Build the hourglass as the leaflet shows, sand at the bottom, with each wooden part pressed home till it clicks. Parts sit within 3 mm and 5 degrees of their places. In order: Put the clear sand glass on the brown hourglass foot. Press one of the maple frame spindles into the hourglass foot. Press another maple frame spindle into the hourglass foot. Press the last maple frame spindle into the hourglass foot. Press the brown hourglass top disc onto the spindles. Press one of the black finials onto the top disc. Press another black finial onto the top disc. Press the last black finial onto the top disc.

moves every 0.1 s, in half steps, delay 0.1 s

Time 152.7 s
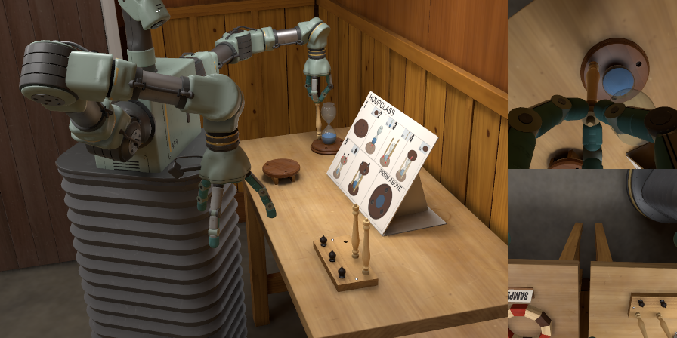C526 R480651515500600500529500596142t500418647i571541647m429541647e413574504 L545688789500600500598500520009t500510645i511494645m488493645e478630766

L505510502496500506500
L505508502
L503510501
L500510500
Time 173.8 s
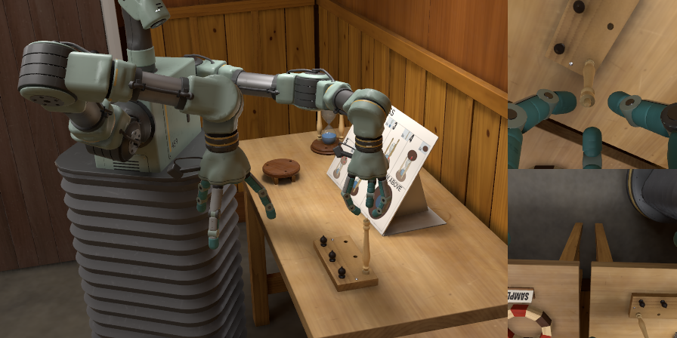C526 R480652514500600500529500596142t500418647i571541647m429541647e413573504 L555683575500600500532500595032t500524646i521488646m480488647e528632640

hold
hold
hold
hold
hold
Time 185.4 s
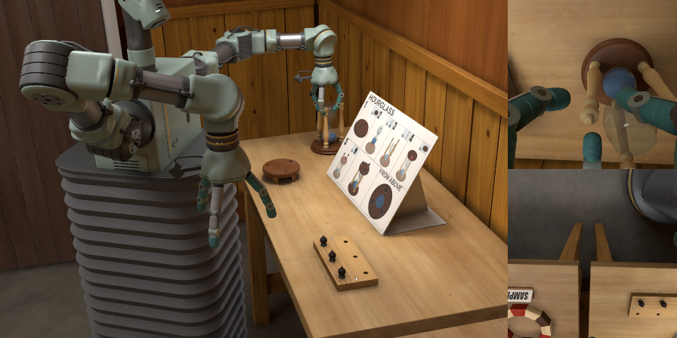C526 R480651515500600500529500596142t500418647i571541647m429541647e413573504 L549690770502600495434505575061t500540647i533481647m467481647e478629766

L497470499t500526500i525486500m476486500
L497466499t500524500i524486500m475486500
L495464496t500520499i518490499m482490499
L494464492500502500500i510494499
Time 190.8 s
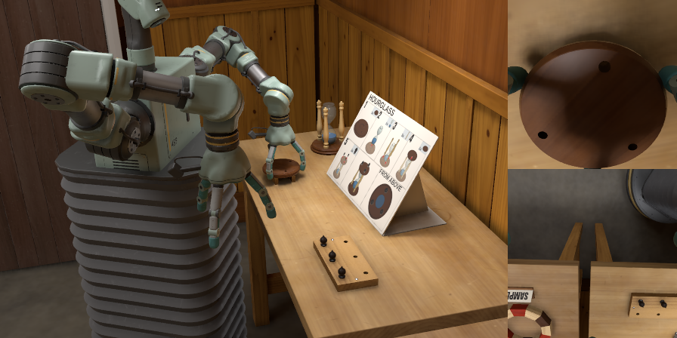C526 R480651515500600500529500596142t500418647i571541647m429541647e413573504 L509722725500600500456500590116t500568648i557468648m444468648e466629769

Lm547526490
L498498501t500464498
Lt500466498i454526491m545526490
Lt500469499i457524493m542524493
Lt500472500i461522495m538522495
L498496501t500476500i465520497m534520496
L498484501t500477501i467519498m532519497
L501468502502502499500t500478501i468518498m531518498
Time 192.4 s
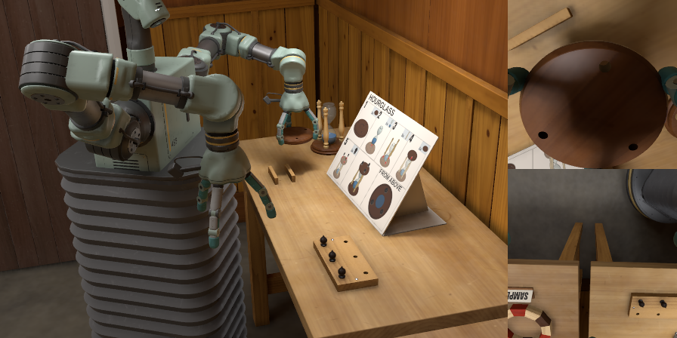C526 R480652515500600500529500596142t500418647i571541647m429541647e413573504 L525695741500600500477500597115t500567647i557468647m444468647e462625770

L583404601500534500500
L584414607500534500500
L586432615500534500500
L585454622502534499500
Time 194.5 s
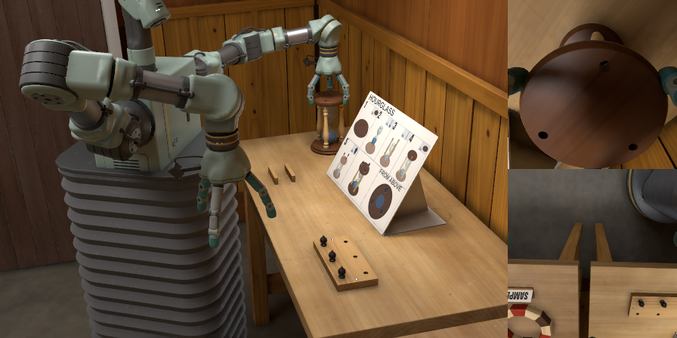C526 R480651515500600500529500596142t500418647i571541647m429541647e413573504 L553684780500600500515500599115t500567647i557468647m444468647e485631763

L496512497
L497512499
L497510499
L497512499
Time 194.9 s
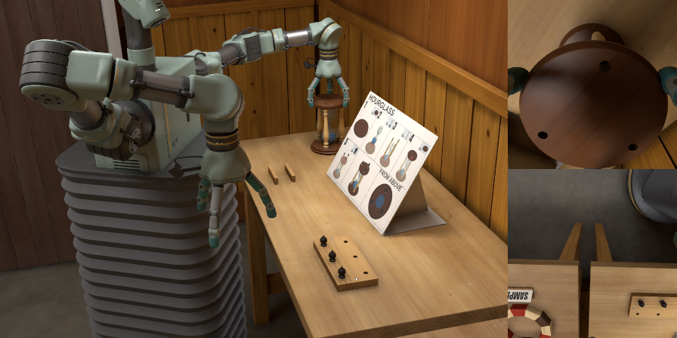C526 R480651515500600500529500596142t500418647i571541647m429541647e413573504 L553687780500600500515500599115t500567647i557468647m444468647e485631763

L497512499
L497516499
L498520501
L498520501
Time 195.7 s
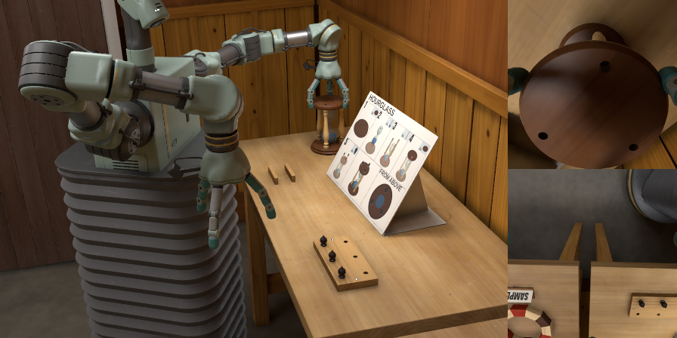C526 R480652515500600500529500596142t500418647i571541647m429541647e413573504 L553687780500600500515500599115t500567647i557468647m444468647e485631763

hold
L498500501
Lt500485501i479512500m521512500
L500498500t500497501i495503501m505503501
Lt500501500i501500500m499499500
Lt500502500i502499500m498499500
L497494499t500503500i502499500m497499500
L497484499t500506500i504498501m495498501
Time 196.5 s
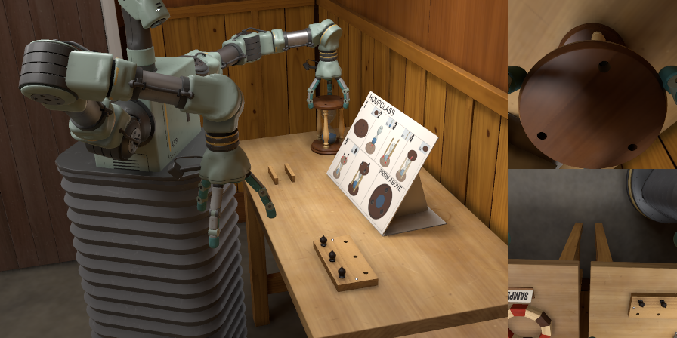C526 R480651515500600500529500596142t500418647i571541647m429541647e413573504 L553687780500600500515500599121t500569647i560466647m442467647e485631763

L496470497t500504500i505497501m495497500
L497456495t500502499i502498500
L495448487t500490499i495503499m504502499
L493448465500502500500t500485499i492505499m508504499
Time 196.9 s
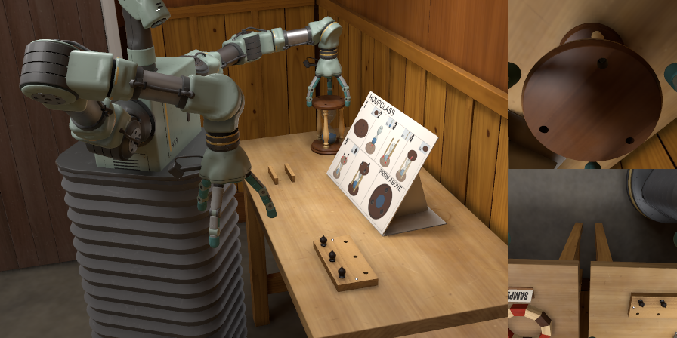C526 R480651515500600500529500596142t500418647i571541647m429541647e413573504 L553684780500600500515500599130t500574647i564463647m437464648e485630763

L491454439i491505499m508505499
L486466408500502500500i490505500m509505500
L485476384500502500500t500497500i489506500m510506500
L482488368t500497500i489506500m510506500
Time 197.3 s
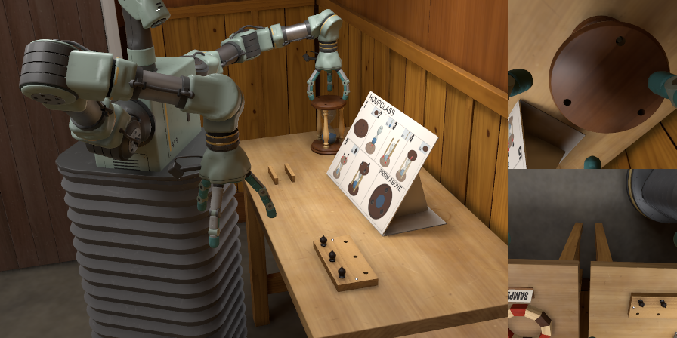C526 R480651515500600500529500596142t500418647i571541647m429541647e413573504 L553677771501600500516500599104t500559646i552470647m448470647e482629764

L481498362500504500500t500495500i490506500m510506500
L481506359t500493500i490506500m510506500
L481510359t500492500i490506500m510506500
L483514358498504501500t500492500i490506500m511506500
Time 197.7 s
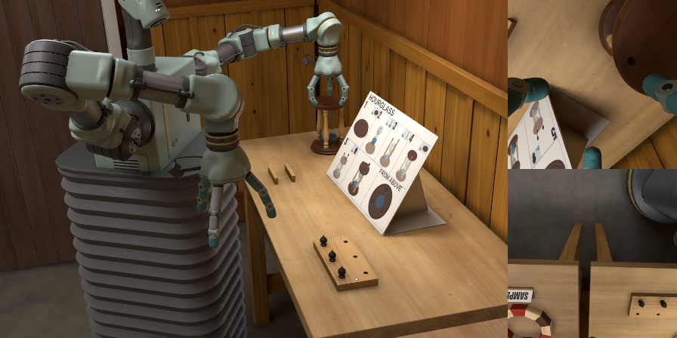C526 R480651515500600500529500596142t500418647i571541647m429541647e413573504 L550677750501600501517499598080t500553646i540477647m460477647e482629764

L481516359t500490500i490506500m511506500
L482518361t500488500i490506500m511506500
L482522361498504501500t500488500i490506500m511506500
L482524361t500488500i491505500m505503500
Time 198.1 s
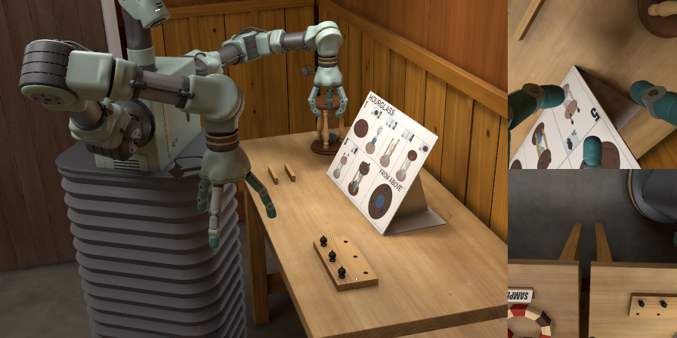C526 R480651515500600500529500596142t500418647i571541647m429541647e413573504 L548680729500600501519499598053t500540646i528484647m473484647e487632761

L482526361t500488500i495503500m505503500
L483526362t500489500i496502500m504502500e569530455
L481526363500504500500t500496499i492505497m509505497
L481528363t500501500i499501500m502501500
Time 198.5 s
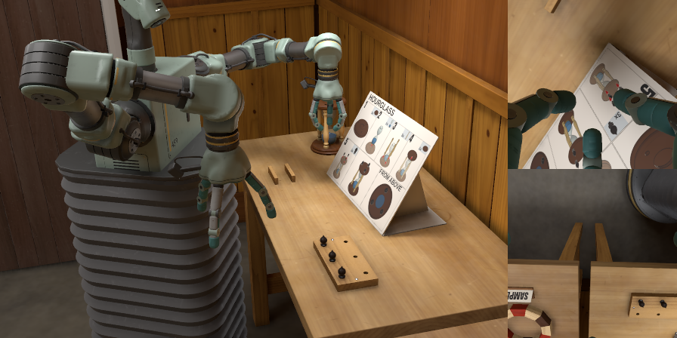C526 R480651515500600500529500596142t500418647i571541647m429541647e413573504 L546684708500600501520499598033t500526646i521488647m479488647e497637755

L481530363t500496499i495503498m505503498
L481530363t500485495i485508492m515509492
L481532363497504499500t500497501i502498501m498499501
L482534365i506496503
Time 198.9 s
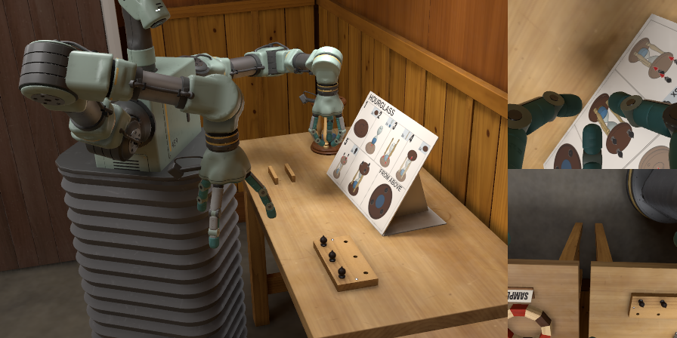C526 R480652515500600500529500596142t500418647i571541647m429541647e413573504 L543689687500600501522499598012t500518644i510494642m490494642e509643745

L482534365t500506503
L482536365500504500500
L481536366
L481538366500504500500e562534385
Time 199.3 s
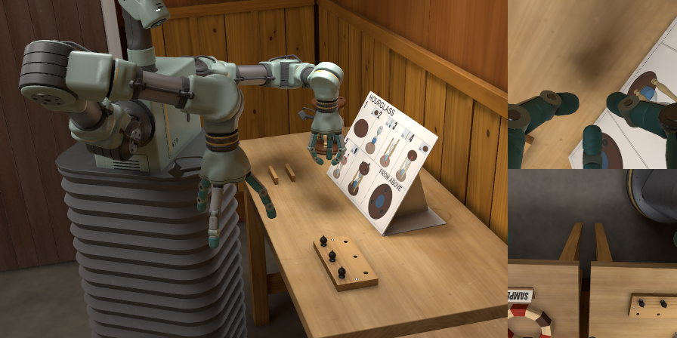C526 R480652515500600500529500596142t500418647i571541647m429541647e413573504 L541695667500600500524500597029t500523647i519489647m481489647e520650730

L481538366e555530384
L479538367e550524382
L479540367e544520381
L477540368498504501500e538520377
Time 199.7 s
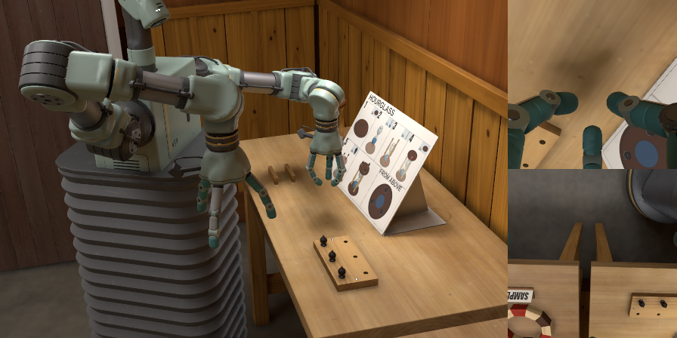C526 R480652515500600500529500596142t500418647i571541647m429541647e413573504 L538701646500600501525499597029t500523647i519488647m481489647e528654712

L477542368e533514375
L476542371e525516373
L475542373499504498500e517514376
L475540382e512510384
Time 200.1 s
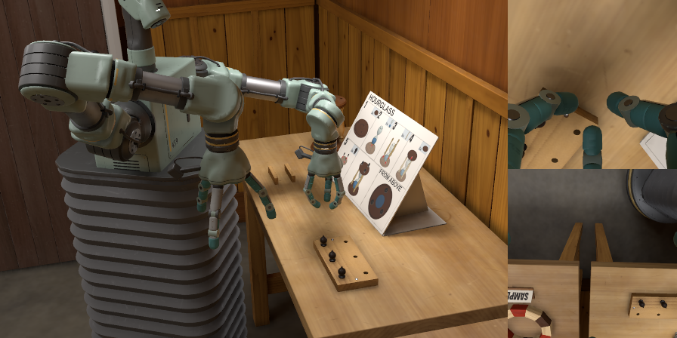C526 R480652514500600500529500596142t500418647i571541647m429541647e413573504 L535708626499600501526500596029t500523647i519488647m481489647e532656693

L478534396e506508398
L483526423
L487516448
L491508473
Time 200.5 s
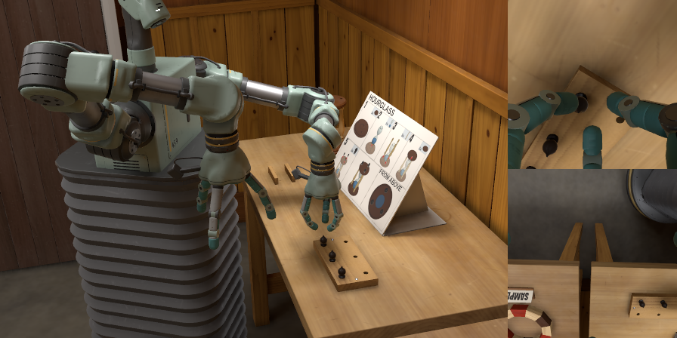C526 R480652514500600500529500596142t500418647i571541647m429541647e413573504 L532713610500600501528499596029t500523647i519488647m481489647e533657680

hold
hold
hold
hold
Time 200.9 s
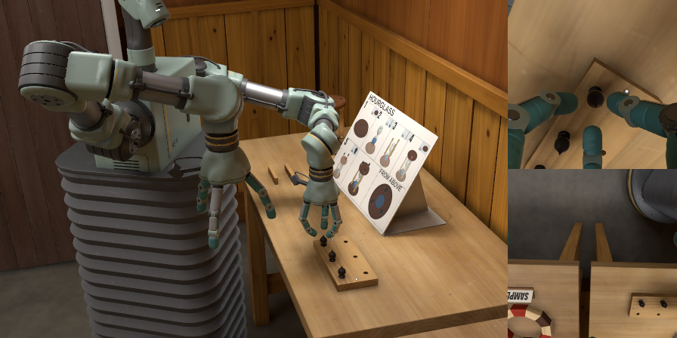C526 R480652514500600500529500596142t500418647i571541647m429541647e413573504 L531714608500600500528500596029t500523647i519488647m481489647e533658678

hold
hold
L500498504
hold
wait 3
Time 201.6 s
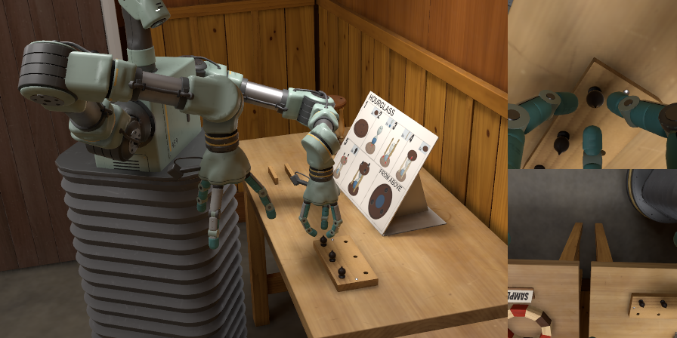C526 R480652514500600500529500596142t500418647i571541647m429541647e413573504 L532714608500600500528500596029t500523647i519488647m481489647e533658678

L499510503
L500522504t500496500i496502500m504502500
L502534504t500495500i496503500m505503500
L502536504t500495500i495503500
L502528504t500495500i495503500m505503500
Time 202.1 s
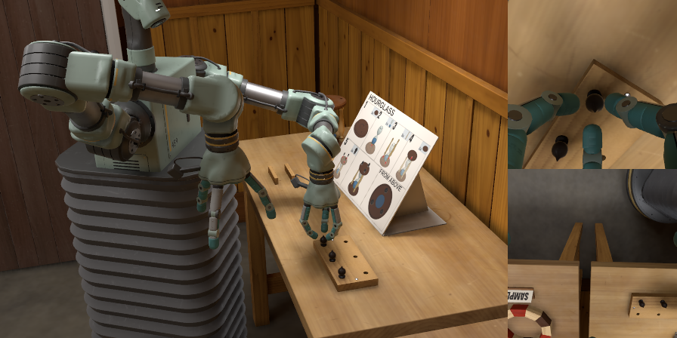C526 R480652514500600500529500596142t500418647i571541647m429541647e413573504 L532718608500600500528500596022t500519647i516490647m484491647e532660679

Lt500495500i495503500m505503500
Lt500495500i495503500m505503500
Lt500496498i495503497m505503497
Lt500489494i486508491m514508491
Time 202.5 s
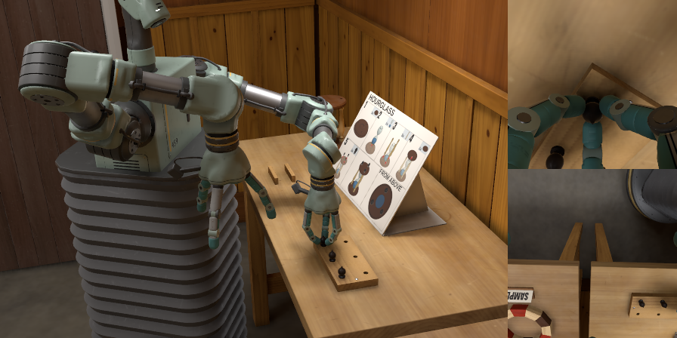C526 R480652514500600500529500596142t500418647i571541647m429541647e413573504 L532720608500600500528500596015t500515647i513492648m487493648e532661679

Lt500483490i478513484m522513484
Lt500481489i477514483m524514483
Lt500482490i477513484m523513484
hold
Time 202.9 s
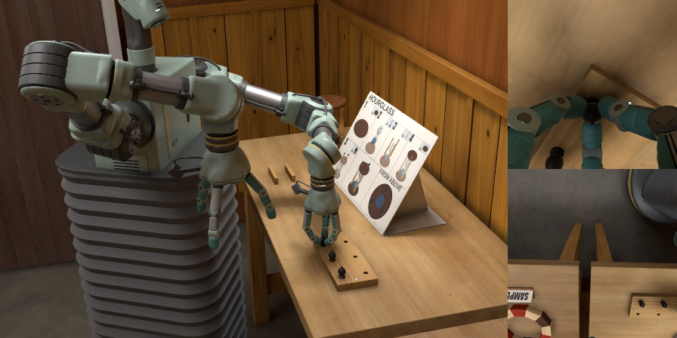C526 R480652514500600500529500596142t500418647i571541647m429541647e413573504 L532721608500600500528500596012t500514646i512493646m489493646e532662679

hold
L498484501m522514484
L499472503
L501460511
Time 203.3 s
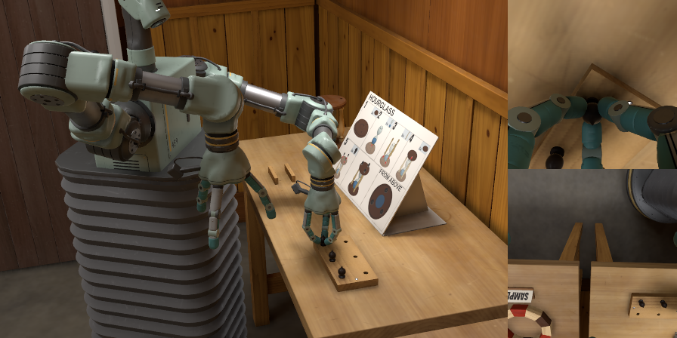C526 R480652514500600500529500596142t500418647i571541647m429541647e413573504 L532719608500600500528500596012t500514646i512493646m489493646e532661679

L505454527
L511452557
L518450587
L525448618
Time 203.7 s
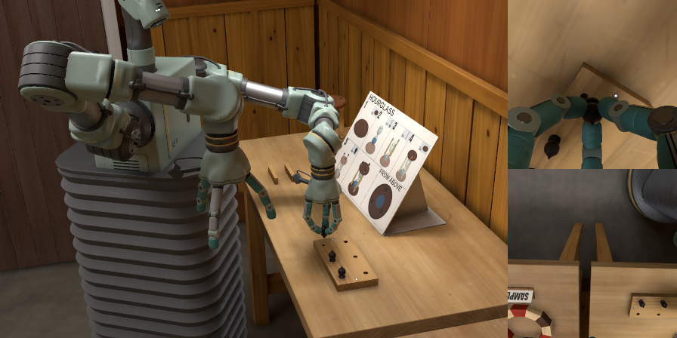C526 R480652514500600501529500596142t500418647i571541647m429541647e413573504 L534713614501600500528500596012t500514646i512493646m489493646e533656685

L527448635
L529448645
L529450649
L529450649
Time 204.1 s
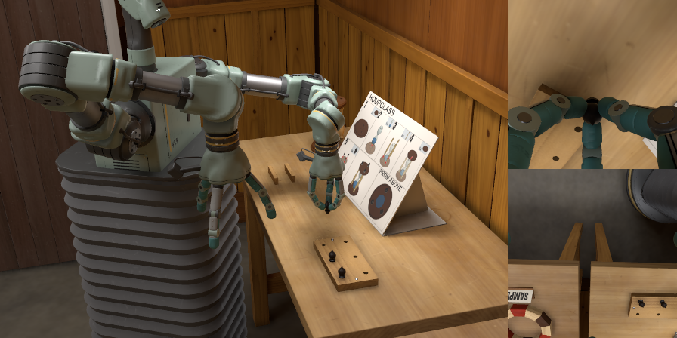C526 R480652515500600500529500596142t500418647i571541647m429541647e413573504 L538705635500600500528500596012t500514646i512493646m489493646e531650705

L529450649
L529452649
L529454652
L529454652
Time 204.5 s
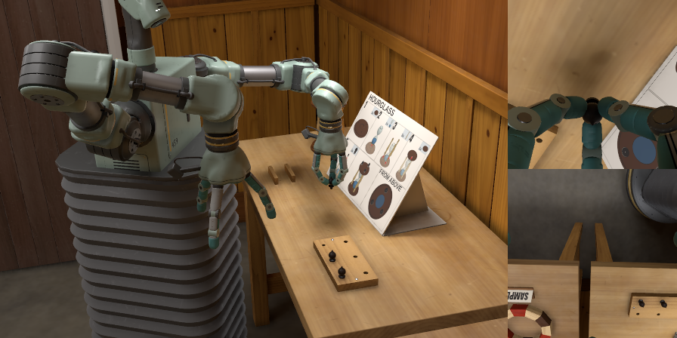C526 R480652515500600500529500596142t500418647i571541647m429541647e413573504 L543698657500600500528500596012t500514646i512493646m489493646e524643725

L529454652
L528454650
L526454651
L525454649
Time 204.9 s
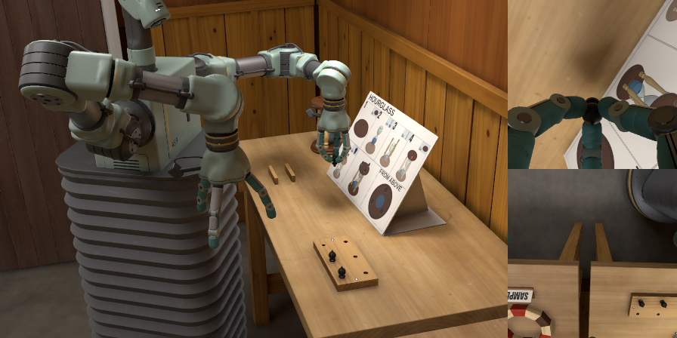C526 R480652515500600500529500596142t500418647i571541647m429541647e413573504 L548692680500600500528500596012t500514646i512493646m489493646e513637742

L526454651
L524456652i477512484
L524456652
L522458653
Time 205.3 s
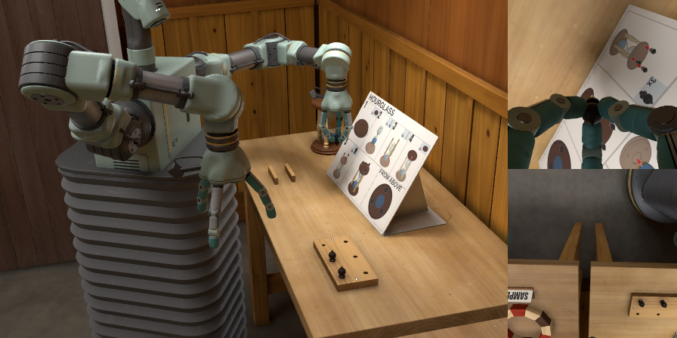C526 R480651515500600500529500596142t500418647i571541647m429541647e413573504 L552685703500600500528500596012t500514646i512493646m489493646e502632752

L521458651
L521462654
L522462653
L521466654
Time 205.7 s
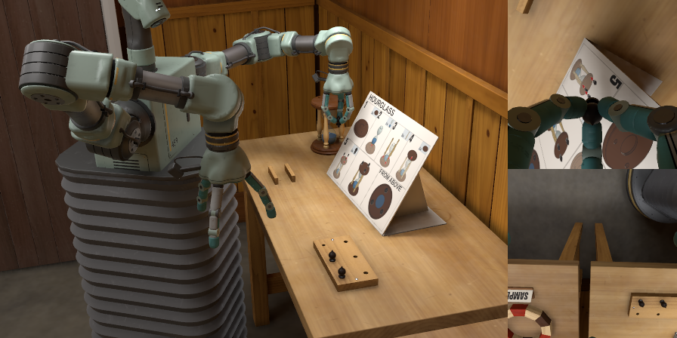C526 R480651515500600500529500596142t500418647i571541647m429541647e413573504 L556680726500600500528500596012t500514646i512493646m489493646e493629758

L521468654
L519472655
L519476655i477511484m521515484
L520482656
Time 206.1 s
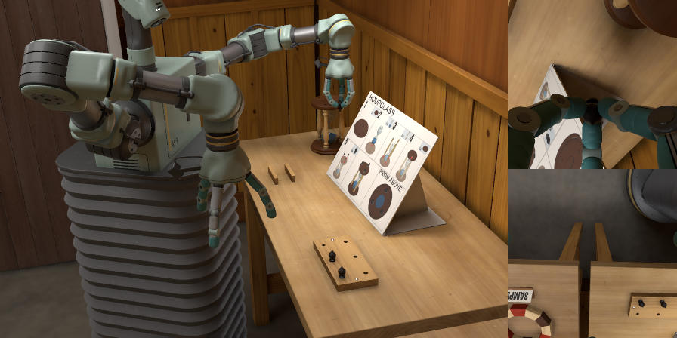C526 R480651515500600500529500596142t500418647i571541647m429541647e413573504 L560675750500600499528500596012t500514646i512493646m488493646e490628760

L521486654
L520490647
L519492634
L515494607
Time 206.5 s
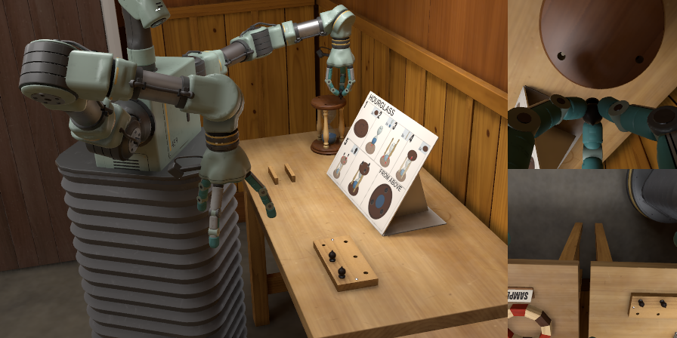C526 R480651515500600500529500596142t500418647i571541647m429541647e413573504 L563674772500600499527501596012t500514646i512493646m488494646e495627757

L510496576
L504496543
L501496520
hold
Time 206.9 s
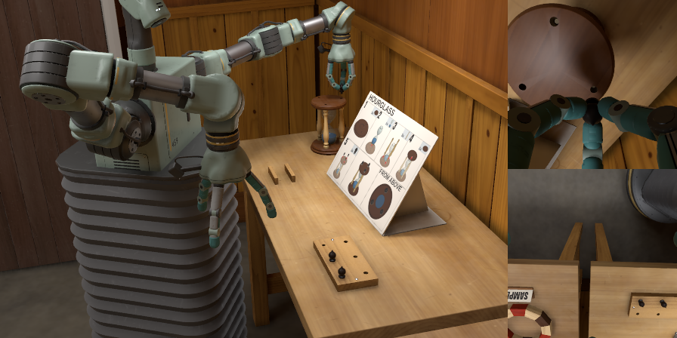C526 R480651515500600500529500596142t500418647i571541647m429541647e413573504 L565674782500600499528501596012t500514646i512493646m488494646e501625753

hold
hold
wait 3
L497496495
hold
